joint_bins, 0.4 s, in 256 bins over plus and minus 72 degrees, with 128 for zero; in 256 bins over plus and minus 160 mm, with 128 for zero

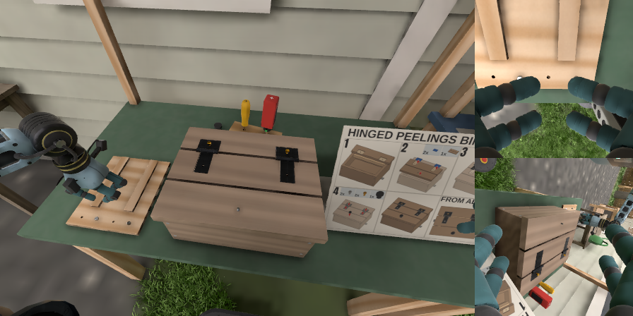R joints 115 111 -95 122 148 -96 -78, 273 -289 320, -8 82 -57, -20 54 82, 99, tips 19 -58 131, 19 58 131, -19 58 131, -19 -58 131. L joints 93 93 -103 120 -95 81 -62, 365 395 97, 0 0 -100, 0 -100 0, 21, tips 19 19 109, 19 -19 109, -19 -19 109, -19 20 109. Torso joints 677. Base. Head 8 49. Camera 129 11 582, 65 9 -76, 14 -99 0

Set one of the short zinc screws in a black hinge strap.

128 128 128 128 128 128 128 228 128 128 128 128 128 128 128 128 128 128 128 128 125 139 115 123 122 113 114 49 128 128 128 128 128 128 128 128 128 128 128 128 128 128 128 128 128 128
